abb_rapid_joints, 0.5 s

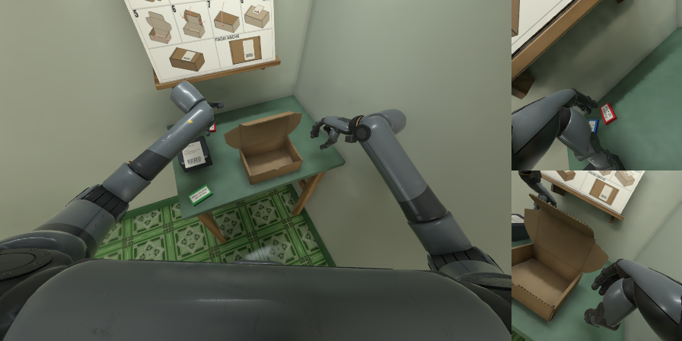R joints 10 42 -12 112 55 -62 4, 573 -218 939, 3 25 -97, 89 43 14, 36, tips 17 20 124, 26 73 125, 6 73 124, -13 40 67. L joints 31 35 -33 93 17 -76 55, 663 220 927, 1 -1 -100, -97 -25 -1, 96, tips 17 10 123, 29 -102 125, 6 -103 125, -13 -40 67. Torso joints 706. Base. Head 2 58. Camera 119 2 1446, 53 2 -85, 3 -100 0
T_ROB_R: MoveAbsJ [9.7,42.1,-12.2,112.4,55.1,-61.5,4.3], vmax, fine, tool0;
T_ROB_R: g_MoveTo 36.1;
T_ROB_R: Set_thumb [16.7,20.3,123.8];
T_ROB_R: Set_index [25.9,72.7,124.9];
T_ROB_R: Set_middle [5.6,73.0,124.4];
T_ROB_R: Set_ring [-13.1,40.4,66.7];
T_ROB_L: MoveAbsJ [31.1,35.3,-33.4,93.2,16.8,-75.9,54.6], vmax, fine, tool0;
T_ROB_L: g_MoveTo 96.0;
T_ROB_L: Set_thumb [16.7,9.9,122.8];
T_ROB_L: Set_index [28.7,-102.4,124.7];
T_ROB_L: Set_middle [5.6,-103.0,124.8];
T_ROB_L: Set_ring [-13.1,-40.3,66.8];
Set_torso [706.2];
Set_base [0.0,0.0,0.0];
Set_head [1.8,58.2];

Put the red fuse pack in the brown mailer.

T_ROB_R: MoveAbsJ [9.7,42.1,-12.2,112.4,55.2,-61.6,4.3], vmax, fine, tool0;
T_ROB_R: g_MoveTo 36.6;
T_ROB_R: Set_thumb [16.7,20.0,123.9];
T_ROB_R: Set_index [26.4,72.7,124.9];
T_ROB_R: Set_middle [5.6,73.1,124.3];
T_ROB_R: Set_ring [-13.1,40.4,66.8];
T_ROB_L: MoveAbsJ [40.8,28.7,-38.8,63.3,19.8,-55.8,48.5], vmax, fine, tool0;
T_ROB_L: Set_thumb [16.8,9.3,123.3];
T_ROB_L: Set_index [28.6,-102.9,124.8];
T_ROB_L: Set_middle [5.6,-102.8,124.5];
T_ROB_L: Set_ring [-13.2,-40.4,66.3];
Set_base [0.1,0.0,0.0];
Set_head [1.7,58.1];
